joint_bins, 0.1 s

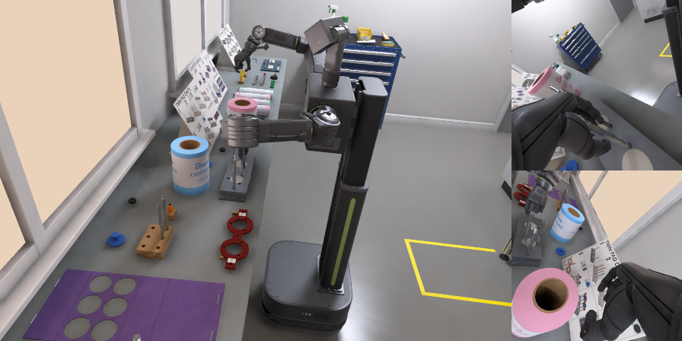R joints 2 101 11 96 125 -72 -38, 444 -420 1135, 0 0 -100, 70 71 0, 20, tips 14 16 91, 14 61 91, 5 36 62, -9 33 56, -18 33 50. L joints 103 40 -118 121 115 -37 -43, 366 38 940, 0 0 -100, 25 97 0, 24, tips 12 -21 105, 20 -57 105, 5 -57 105, -9 -33 56, -18 -33 49. Torso joints 722. Base. Camera 191 1368 1735, 7 -83 -55, -99 -12 5

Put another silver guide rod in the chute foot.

128 128 128 128 128 128 128 65 128 128 128 128 128 128 128 128 128 128 128 128 128 128 128 132 129 129 129 132 126 128 74 128 128 128 128 128 128 128 128 128 128 128 128 128 128 128 129 128 128 128
